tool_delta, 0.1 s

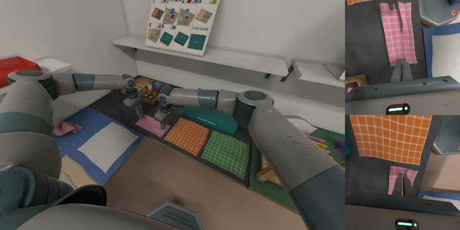R -59 577 466, -12 99 7, -50 0 -87, 4. L -215 576 557, 12 99 -7, -50 0 -86, 4. Base. Head 18 45. Camera 1375, 0 71 70, 100 0 0

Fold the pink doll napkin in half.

R502492513500500501503 L499492512500500500503 B500500500 E500500
